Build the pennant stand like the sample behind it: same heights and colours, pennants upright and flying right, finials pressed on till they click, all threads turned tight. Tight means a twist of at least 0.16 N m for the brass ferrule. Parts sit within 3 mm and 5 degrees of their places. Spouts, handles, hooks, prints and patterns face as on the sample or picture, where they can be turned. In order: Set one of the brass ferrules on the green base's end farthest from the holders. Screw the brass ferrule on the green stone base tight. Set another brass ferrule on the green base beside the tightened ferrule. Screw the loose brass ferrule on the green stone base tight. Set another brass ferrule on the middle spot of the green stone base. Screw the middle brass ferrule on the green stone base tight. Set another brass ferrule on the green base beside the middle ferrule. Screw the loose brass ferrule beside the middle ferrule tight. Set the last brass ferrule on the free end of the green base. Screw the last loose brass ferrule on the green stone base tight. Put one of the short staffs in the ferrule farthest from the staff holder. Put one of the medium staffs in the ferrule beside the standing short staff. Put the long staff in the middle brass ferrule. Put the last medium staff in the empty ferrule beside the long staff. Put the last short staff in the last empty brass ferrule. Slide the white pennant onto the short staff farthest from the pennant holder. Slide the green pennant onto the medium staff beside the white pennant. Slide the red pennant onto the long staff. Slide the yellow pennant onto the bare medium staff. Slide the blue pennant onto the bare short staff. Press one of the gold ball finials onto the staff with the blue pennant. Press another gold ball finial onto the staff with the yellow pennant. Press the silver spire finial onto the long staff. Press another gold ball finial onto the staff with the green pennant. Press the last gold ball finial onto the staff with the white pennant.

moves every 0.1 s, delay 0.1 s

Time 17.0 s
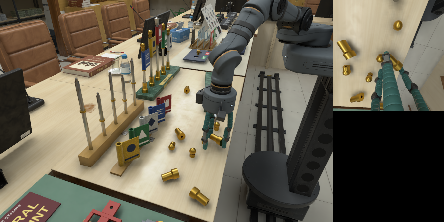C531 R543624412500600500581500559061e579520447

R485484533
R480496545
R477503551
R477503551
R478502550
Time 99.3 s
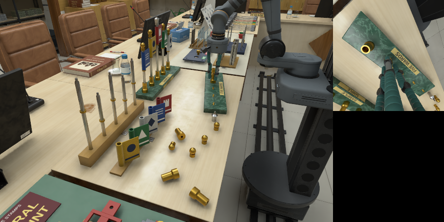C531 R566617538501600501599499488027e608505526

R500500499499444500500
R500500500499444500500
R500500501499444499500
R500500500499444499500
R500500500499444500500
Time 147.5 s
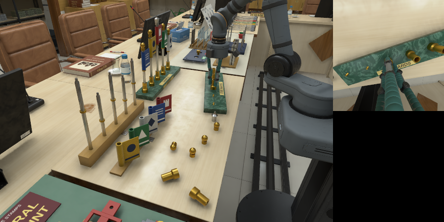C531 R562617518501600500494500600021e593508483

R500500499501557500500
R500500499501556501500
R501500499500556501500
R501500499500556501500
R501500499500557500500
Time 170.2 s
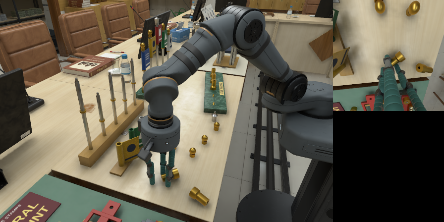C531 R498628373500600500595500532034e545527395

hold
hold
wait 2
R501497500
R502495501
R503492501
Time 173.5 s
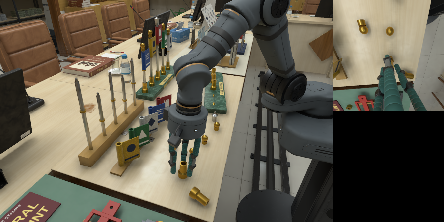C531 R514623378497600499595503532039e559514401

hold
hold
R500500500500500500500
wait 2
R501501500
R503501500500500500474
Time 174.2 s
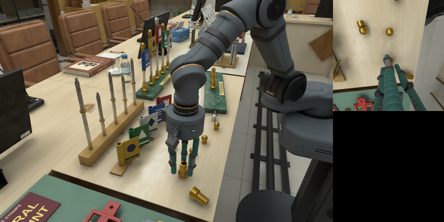C531 R514623378500600500595500532039e557516400

hold
hold
hold
hold
hold
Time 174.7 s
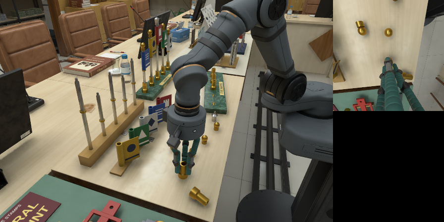C531 R515623378500600500595500532022e557515400

hold
hold
R500500500500500500490
hold
hold
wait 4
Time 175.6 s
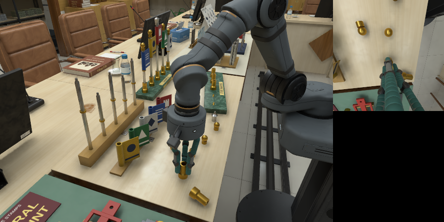C531 R515623378500600500595500532021e557515400

hold
R500491500
R500481502
R503472508500497500500
R506471518500493500500
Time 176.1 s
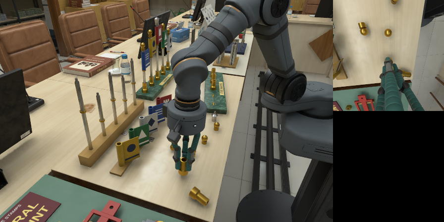C531 R515617380500600500594500534021e561513403

R511479532500488500500
R515489544500483499500
R517494549500481499500
R518495550501481499500
R519495549501481499500
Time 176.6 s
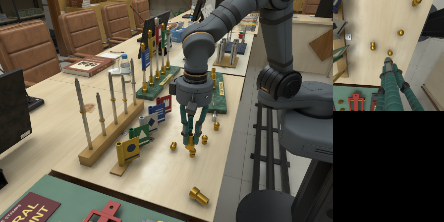C531 R523610402499600499580501560021e571506419

R518495549501481499500
R518495550500481499500e519495534
R518495550500481499500e520496534
R518495550500481499500
R518496549501481499500
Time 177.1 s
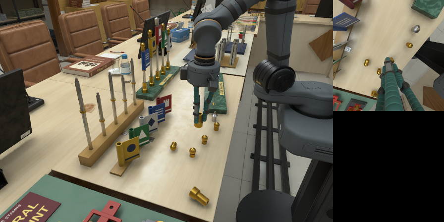C531 R533607428500600499554501584021e583503436

R517497549501481500500
R517497549500481500500
R518498550500481499500
R518499550501481499500
R518500549501481500500
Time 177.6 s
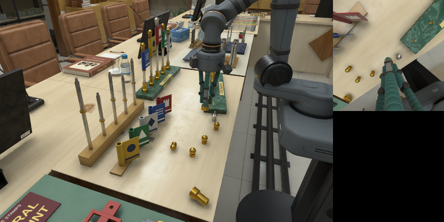C531 R542606455500600499522501598021e593503450

R518500549501481500500
R518500550500481500500
R517500550500480499500
R517500550501480499500
R517500549501481500500
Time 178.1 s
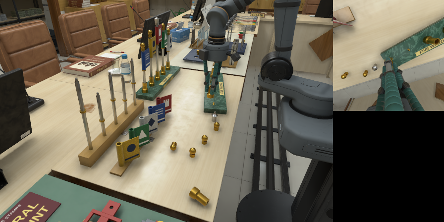C531 R552606482500600499486501599021e598503462

R517502545501482500500
R515505539501483500500
R508510525501486500500
R503513511501490500500
R501510502501494500500
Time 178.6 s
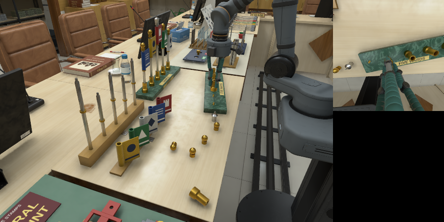C531 R558610498500600499460501592021e599504472

R500505499
hold
hold
R500499500
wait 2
R500501500
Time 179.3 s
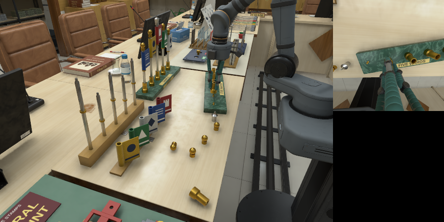C531 R558612498500600500458500591021e599504472

R501502500
R501503500
R501503500
R501504500
R500505500
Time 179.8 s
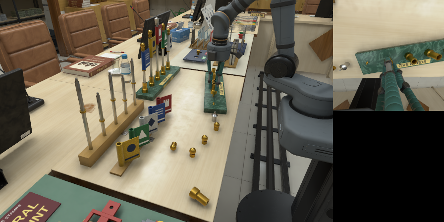C531 R558613498500600500458500591021e598505472

R500505500
R500505499
R500505500
R500504500
R500502500
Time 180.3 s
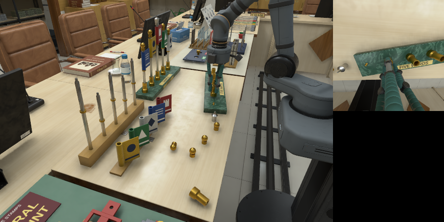C531 R559616498500600500458500591021e596505473

R500500500
hold
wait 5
R500500500500500500504
R500500500500503500500
R500500500500507500500
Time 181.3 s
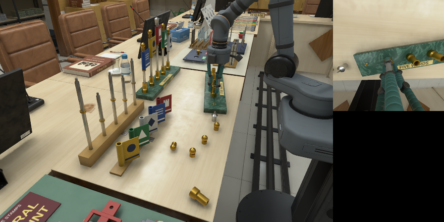C531 R559616498500600500458500591021e596505473

R500500500500517500500
R500500500500528500500
R500500500500540500500
R500500500500549500500
R500500500501553500500
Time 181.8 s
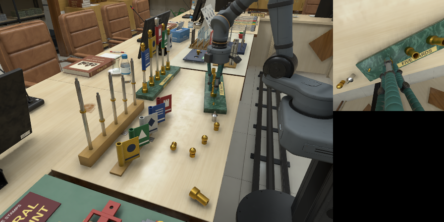C531 R559616498500600500498500600021e596505472

R500500500501554500500
R500500500500554500500
R500500500500554500500
R500500500501554500500
R500500500501554500500
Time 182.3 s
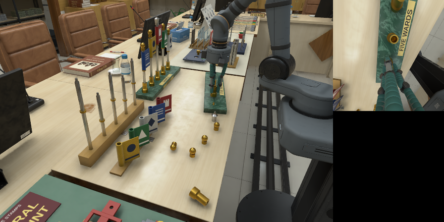C531 R558616498500600500588500548021e592505468

R500500500500554500500
R500500500500554500500
R500500500501554500500
R500500500501554500500
R500500500501554500500
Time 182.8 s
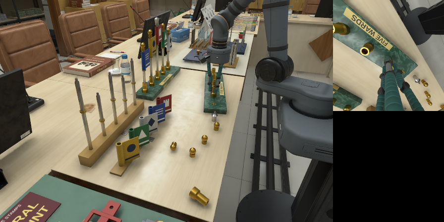C531 R558616498500600500588500452021e589505465

R500500500500554500500
R500500500500554500500
R500500500501554500500
R500500500501554500500
R500500500500552500500
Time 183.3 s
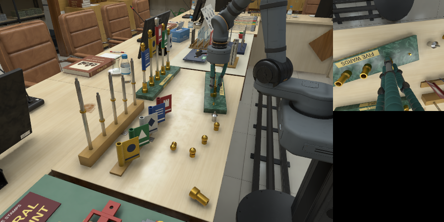C531 R558616498500600500507500400021e586505462

R500500500500545500500
R500500500500535499500
R500500500500520499500
hold
R500500500500501500500
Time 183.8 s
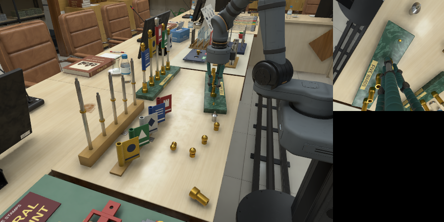C531 R558616498500600500448500415021e584505461

hold
R500500500500499500510
R500500500500497500506
R500500500500493500500
R500500500500482500500
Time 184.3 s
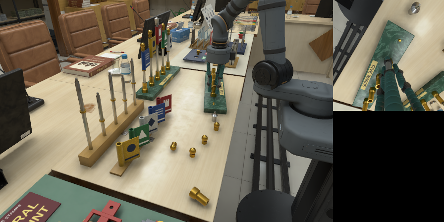C531 R558616498500600500450500413027e584505461

R500500500500471500500
R500500500500458500500
R500500500500449500500e508498507
R500500500500445500500
R501500501499444500500
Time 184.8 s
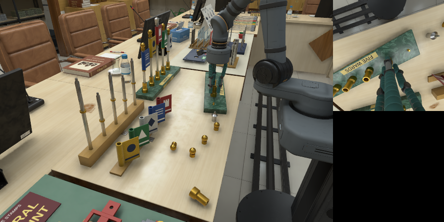C531 R558616498501600501518500402027e586505462

R500500500499444500500
R500500499499444500500
R500500500499444500500
R500500500499444500500
R500500500499444500500
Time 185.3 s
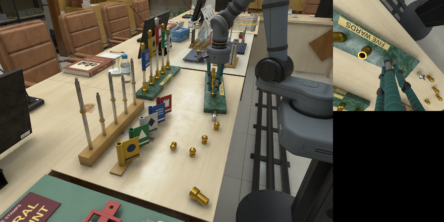C531 R559616498501600500594499465027e589505466

R500500500499444500500
R500500500499444500500
R500500500499444501500
R500500500500444501500
R500500500500444500500
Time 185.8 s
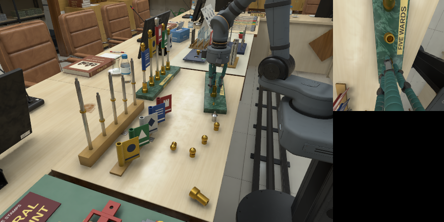C531 R559616498500600500570500571027e593504469

R499500500499444500500
R499500501499444500500
R501500501500445500500
R501500500500445500500
R500500499499444500500
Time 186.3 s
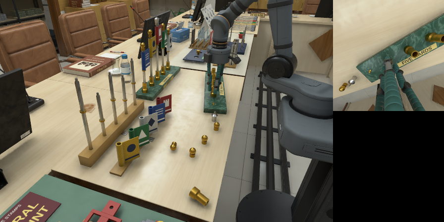C531 R559616498500600501486500599027e595505472

R499500500499443500500
R500500500500444500500
R500500500500444500500
R500500500500444500500
R500500501500446500500
